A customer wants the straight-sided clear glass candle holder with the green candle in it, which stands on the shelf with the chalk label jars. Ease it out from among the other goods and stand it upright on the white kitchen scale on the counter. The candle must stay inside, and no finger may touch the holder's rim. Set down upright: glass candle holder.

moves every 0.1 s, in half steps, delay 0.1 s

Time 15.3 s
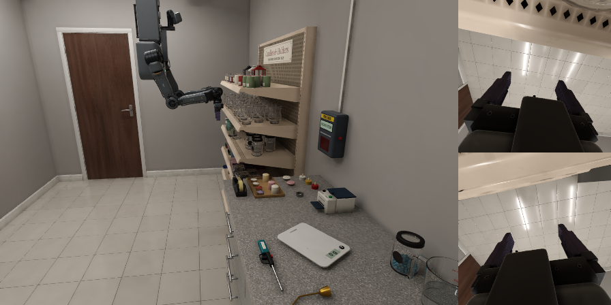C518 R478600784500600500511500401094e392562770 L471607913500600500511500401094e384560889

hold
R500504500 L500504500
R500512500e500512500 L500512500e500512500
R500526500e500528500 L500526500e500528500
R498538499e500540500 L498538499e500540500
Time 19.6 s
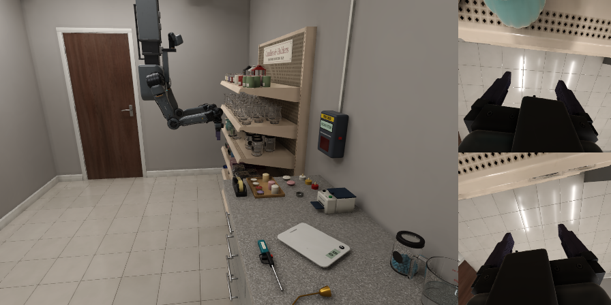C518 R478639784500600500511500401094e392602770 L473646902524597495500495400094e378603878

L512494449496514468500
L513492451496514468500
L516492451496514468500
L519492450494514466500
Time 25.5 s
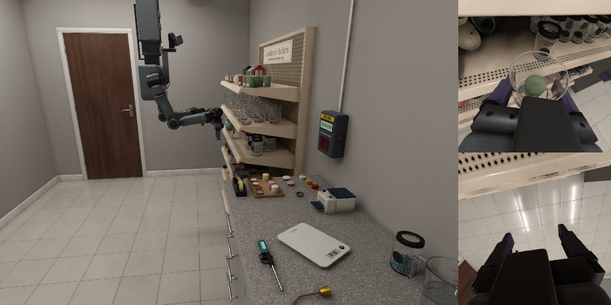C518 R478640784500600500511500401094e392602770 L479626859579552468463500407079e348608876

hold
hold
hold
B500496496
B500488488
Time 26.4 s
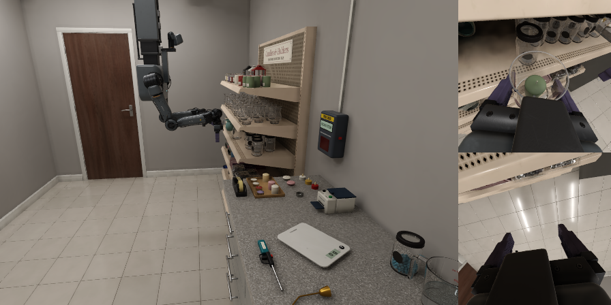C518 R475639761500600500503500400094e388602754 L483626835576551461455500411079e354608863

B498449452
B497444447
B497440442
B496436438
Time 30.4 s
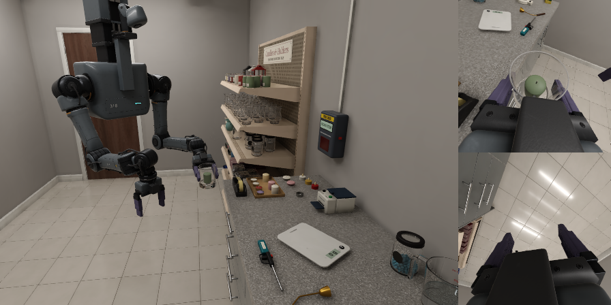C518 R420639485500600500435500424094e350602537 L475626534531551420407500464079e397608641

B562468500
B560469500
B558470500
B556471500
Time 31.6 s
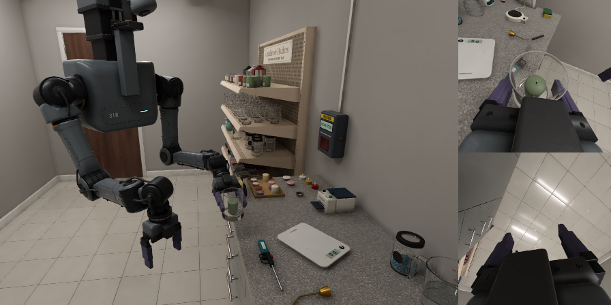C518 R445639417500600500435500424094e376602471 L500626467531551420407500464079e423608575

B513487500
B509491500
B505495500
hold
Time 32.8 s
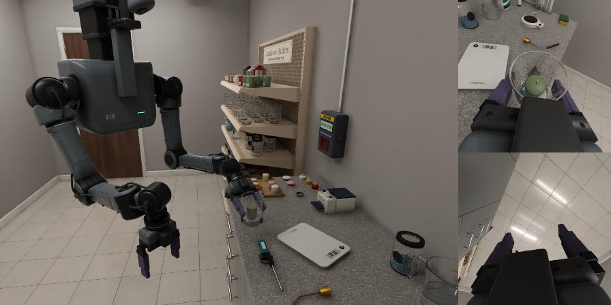C518 R445640412500600500435500424094e376602465 L525627465543552426414499449079e434607564

L609504517500478500500
L609504517501478498500
L608504516501478498500
L603510512500480500500
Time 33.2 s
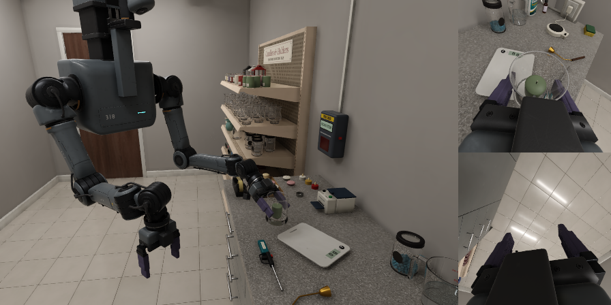C518 R445640412500600500435500424094e376602465 L549629468555552434423500436079e447605558

L596518508500482500500
L582528499500486500500
L567538489500490500500
L548548481
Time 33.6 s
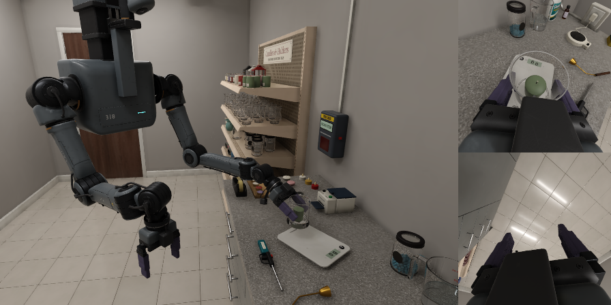C518 R445640412500600500435500424094e376602465 L567635468561552440430500428079e459600551

L532550478
L523542480
L516530485
L506516492
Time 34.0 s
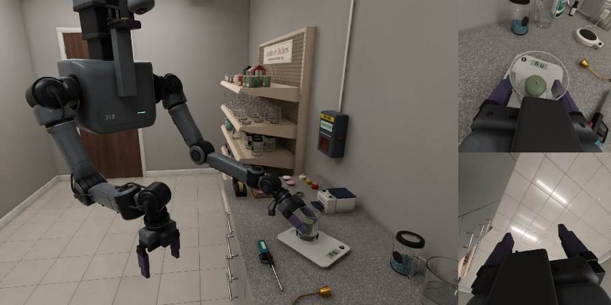C518 R445639412500600500435500424094e376602465 L573644464562552441431500428079e467595546

hold
hold
hold
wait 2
L500498497
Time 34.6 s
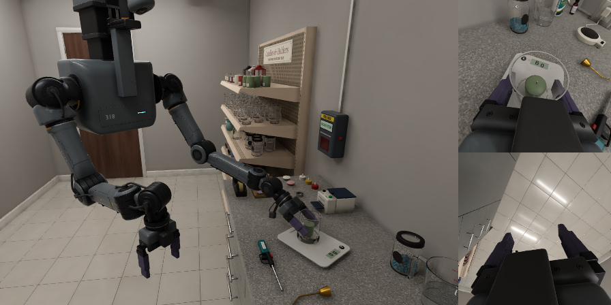C518 R445640412500600500435500424094e376602465 L573645463562552441431500428079e467594546

hold
hold
hold
L503498500
L501500498
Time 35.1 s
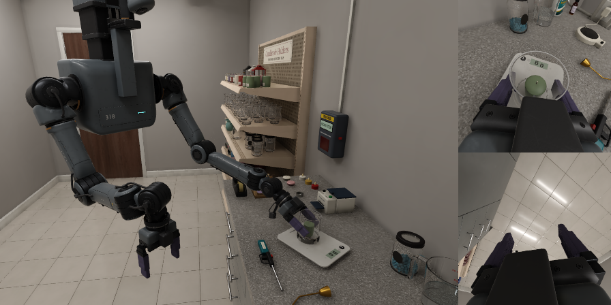C518 R445640412500600500435500424094e376602465 L573645463562552441431500428079e467594545

L500504500
L500506500
L502506501
L502506501
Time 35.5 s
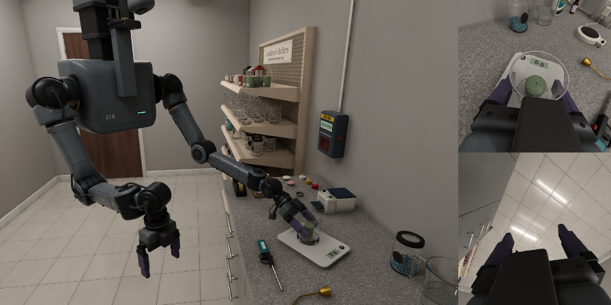C518 R445640412500600500435500424094e376602465 L573647463562552441431500428079e468594545

L500506500
L501506498
L500508500
L500498500500500500500
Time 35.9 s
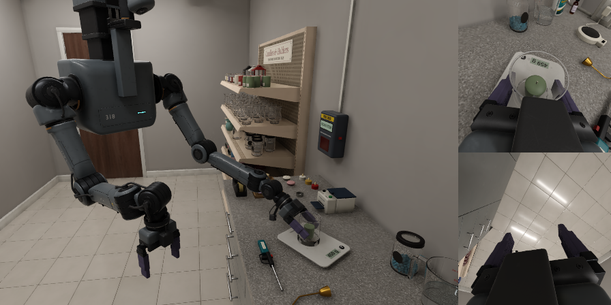C518 R445639412500600500435500424094e376602465 L573647463562551440431500428079e468593545

hold
hold
hold
hold
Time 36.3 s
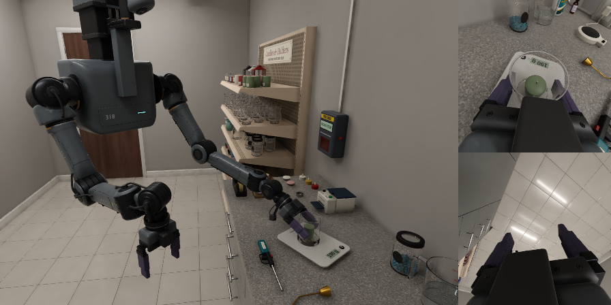C518 R445640412500600500435500424094e376602465 L573647463562551440431500428079e468594545

hold
L500500500500500500515
hold
hold
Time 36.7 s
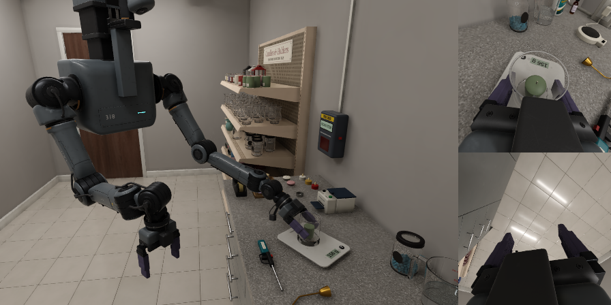C518 R445639412500600500435500424094e376602465 L573647463562551440431500428079e468594545

hold
hold
hold
hold
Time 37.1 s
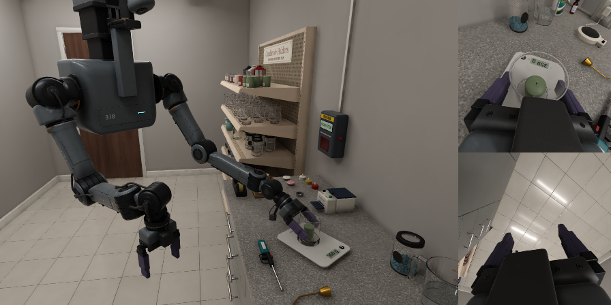C518 R445639412500600500435500424094e376602465 L573647463562551440431500428094e468594545

L491498508
L477494520
L463490534
L452486543
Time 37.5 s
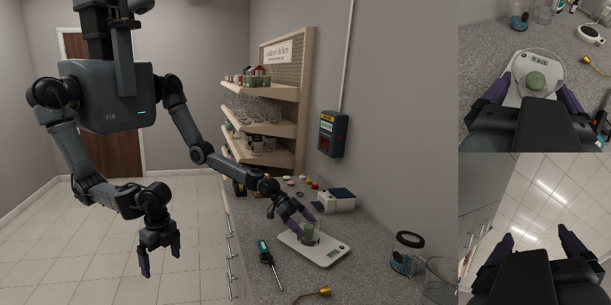C518 R445639412500600500435500424094e376602465 L569646467562551441431500428094e462598550

L446478551
L445468553
L447462550
L453458546
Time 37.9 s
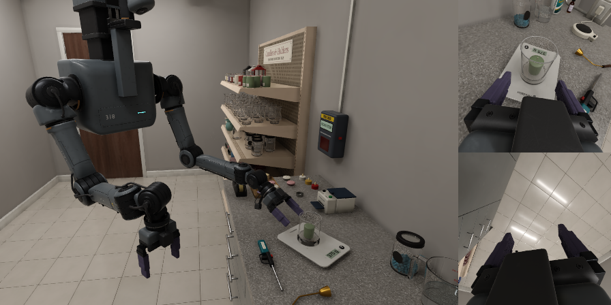C518 R445640412500600500435500424094e376602465 L557639478562551441431500428094e448605561

L462466536
L475476523
L488486511
hold
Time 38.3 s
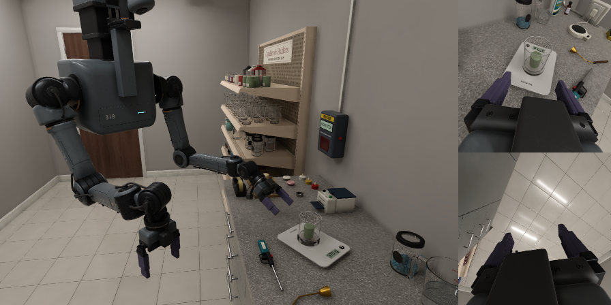C518 R445639412500600500435500424094e376602465 L551634484562551441431500428094e442607567

L500500500
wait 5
L500500503
hold
L500500500
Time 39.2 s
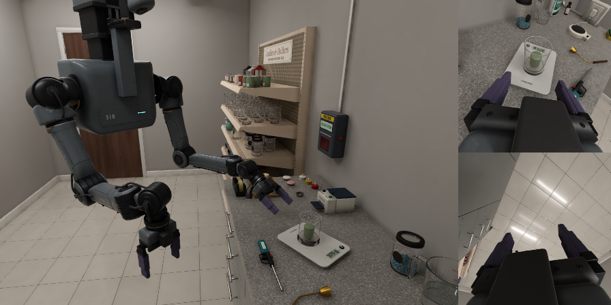C518 R445639412500600500435500424094e376602465 L551634485562551440431500428094e442607567

hold
hold
hold
hold
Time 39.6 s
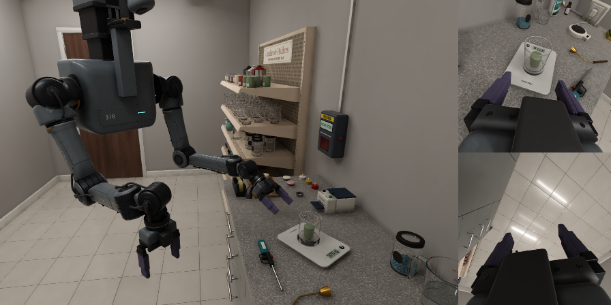C518 R445639412500600500435500424094e376602465 L551634485562551440431500428094e442607567

hold
hold
hold
hold
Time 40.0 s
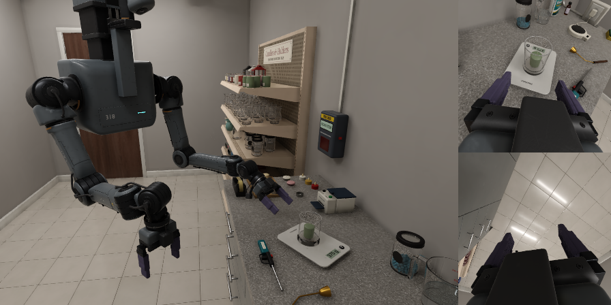C518 R445639412500600500435500424094e376602465 L551634485562551440431500428094e442607567

hold
hold
hold
hold
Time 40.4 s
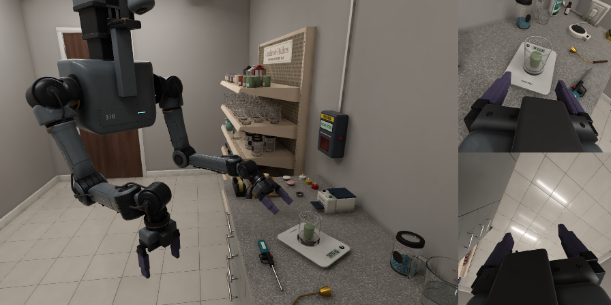C518 R445639412500600500435500424094e376602465 L551634485562551440431500428094e442607567

done
